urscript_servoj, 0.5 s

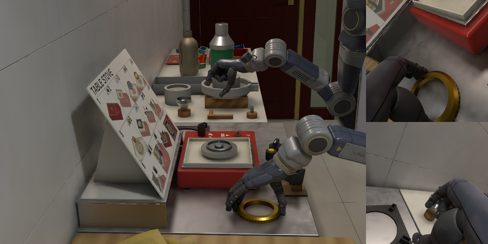R joints 61 22 -70 118 -20 -74 54, 524 -285 163, 48 -8 -87, 70 -57 44, 31, tips 15 15 124, 15 79 126, 6 44 74, -10 40 66, -21 39 60. L joints -41 -7 57 114 24 -75 -27, 414 245 13, 3 -1 -100, -97 26 -3, 95, tips 19 9 123, 22 -102 125, 3 -99 125, -13 -112 118, -28 -109 98. Torso joints 553. Base. Camera 492 1286 605, 9 -94 -34, -100 -8 -3
servoj([1.0627, 0.3756, -1.2155, 2.0558, -0.3491, -1.3002, 0.9482]) # right
rq_move(173) # right
set_thumb([0.015, 0.015, 0.124]) # right
set_index([0.015, 0.079, 0.126]) # right
set_middle([0.006, 0.044, 0.074]) # right
set_ring([-0.010, 0.040, 0.066]) # right
set_little([-0.021, 0.039, 0.060]) # right
servoj([-0.7210, -0.1224, 0.9940, 1.9849, 0.4176, -1.3147, -0.4788]) # left
rq_move(3) # left
set_thumb([0.019, 0.009, 0.123]) # left
set_index([0.022, -0.102, 0.125]) # left
set_middle([0.003, -0.099, 0.125]) # left
set_ring([-0.013, -0.112, 0.118]) # left
set_little([-0.028, -0.109, 0.098]) # left
set_torso([0.553])
set_base([0.000, 0.000, 0.0000])

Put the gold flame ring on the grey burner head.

servoj([1.0645, 0.3749, -1.2156, 2.0570, -0.3483, -1.2998, 0.9470]) # right
rq_move(172) # right
set_thumb([0.015, 0.015, 0.125]) # right
set_index([0.015, 0.078, 0.126]) # right
servoj([-0.7110, -0.0378, 1.0237, 2.0362, 0.3695, -1.4387, -0.5030]) # left
rq_move(43) # left
set_thumb([0.016, -0.011, 0.126]) # left
set_index([0.022, -0.100, 0.126]) # left
set_middle([0.004, -0.082, 0.125]) # left
set_base([0.000, 0.000, 0.0001])
